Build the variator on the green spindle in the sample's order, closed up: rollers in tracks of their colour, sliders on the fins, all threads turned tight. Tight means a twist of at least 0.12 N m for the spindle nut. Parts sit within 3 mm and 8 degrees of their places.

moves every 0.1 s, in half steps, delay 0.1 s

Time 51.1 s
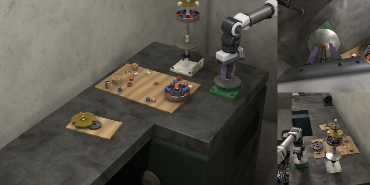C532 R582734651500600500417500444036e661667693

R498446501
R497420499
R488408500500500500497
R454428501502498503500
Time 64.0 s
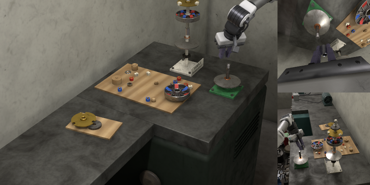C532 R577710656490591539403500475020e651649692

R502510499
R502518499
R499514498
hold
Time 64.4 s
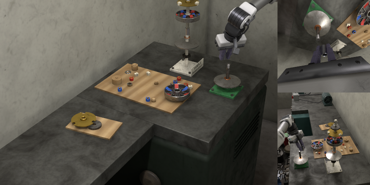C532 R577712655490591540403500475020e651650692

R500500500
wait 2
R503500498
R508502493
R508502490
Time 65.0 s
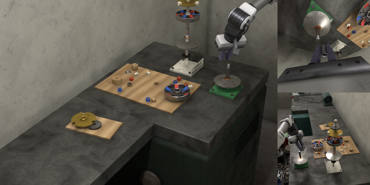C532 R577713655490591539403500475020e651650692

R507502491
R508502493
R509502492
R509502492
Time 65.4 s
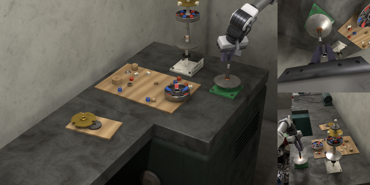C532 R579713653490591539403500475020e651650692

R507502491
R507504491
R508504493
R508504493
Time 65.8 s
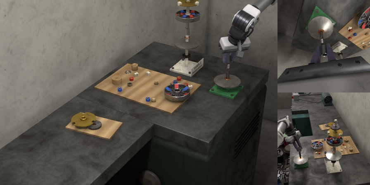C532 R581714651490591540403500475020e651649692

R504504495
R501504497
R500506500
R500506500
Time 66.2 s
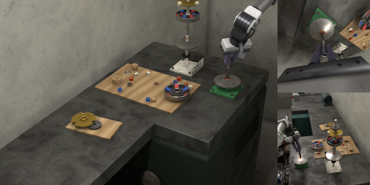C532 R582715650490591539403500475020e651649692

R500506500
R500504500
R500504500
R500506500
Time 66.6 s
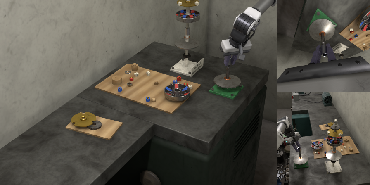C532 R582716651490591539403500475020e650650692

R500508500
R500510500
R500512500
R500512500
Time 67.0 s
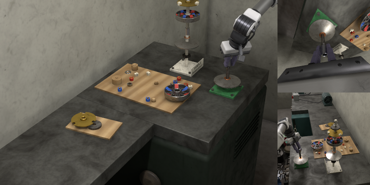C532 R582718651490591539403500475020e650650692

R500510500
R500510500
R500512500
R500512500
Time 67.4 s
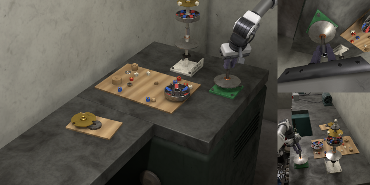C532 R582720651490591539403500475020e649651692

R500510500
R500510500
R500510500
R500512500
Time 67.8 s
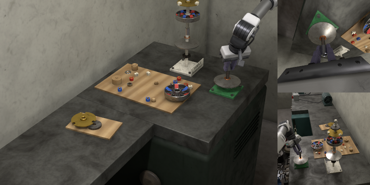C532 R582723651490591539403500475020e648652693

R500512500
R500510500
R500510500
R500512500
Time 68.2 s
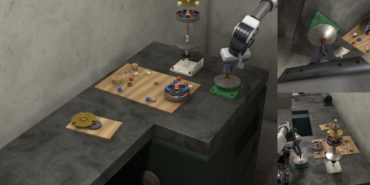C532 R582725651490591540403500475020e647653693

R500512500
R500510500
R500510500
R500512500
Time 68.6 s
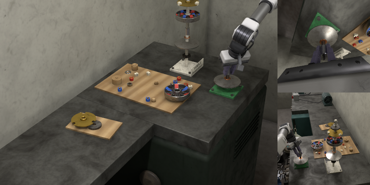C532 R582728651490591539403500475020e647654693

R500512500
R500510500
R500510500
R500508500
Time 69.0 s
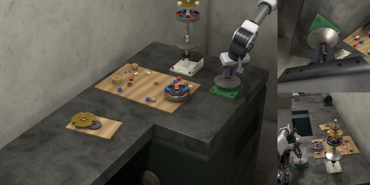C532 R582730651490591539403500475020e646655694

R500506500
R500504500
R500504500
R500506500
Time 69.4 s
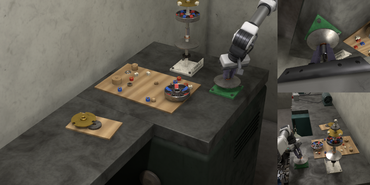C532 R582732651490591539403500475020e645656694

hold
hold
R500504500499500498510
hold
hold
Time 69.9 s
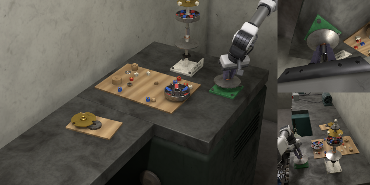C532 R582732651490591539403500475020e645656694

hold
R500488500
R500464500
R500436500
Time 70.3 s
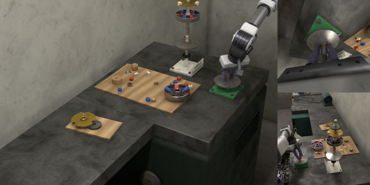C532 R582732650490592539403500475030e645656694

R497412499
R481416495496496498513
R445446489488492495500
R415486483483490494500
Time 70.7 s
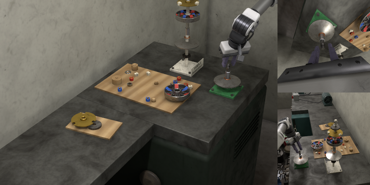C532 R580716650490592538403500474030e649649691

R402520479480488493500
R401540477479488492500
R402550479480486493500
R403554481478486494500
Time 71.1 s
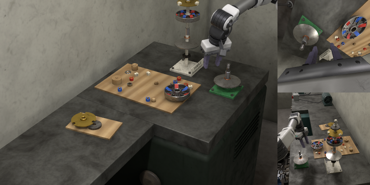C532 R561717646493597524406501466043e633655691

R404554480479488496500
R407552480479488496500
R414548481480488498500
R428540484486490499500
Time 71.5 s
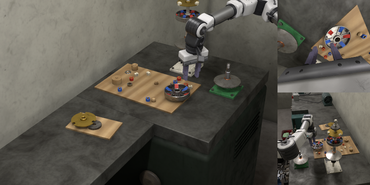C532 R540728642496600507410499457043e617667689

R450528490490494499500
R471516494493496500500
R489508497
hold
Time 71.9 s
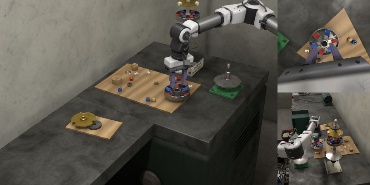C532 R528735639497600498412497453043e608674686

hold
hold
R502512499
R502524496501498497500
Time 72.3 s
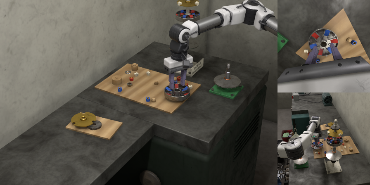C532 R528735639497600498412496452043e608674686

R502528496
R501522497500500500500
R502512499
R500504500
